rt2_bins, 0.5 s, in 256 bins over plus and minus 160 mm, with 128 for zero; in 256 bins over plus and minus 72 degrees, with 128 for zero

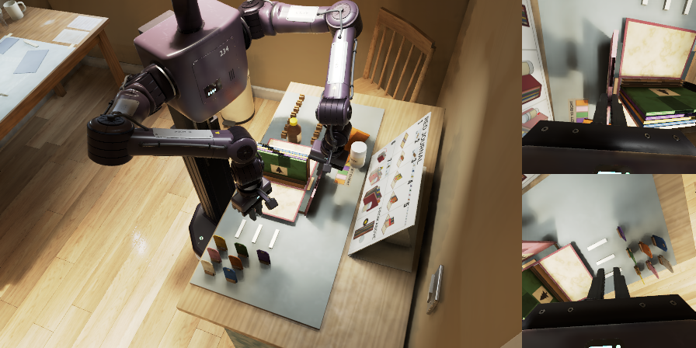R 447 -197 199, 0 0 -100, 0 -100 0, 14. L 471 77 138, -20 -9 -98, -90 -37 22, 5. Base. Camera 961 -565 1185, -48 39 -79, 72 69 -10

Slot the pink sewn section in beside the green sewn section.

0 129 127 128 128 128 128 223 126 126 129 129 125 128 255 128 128 128
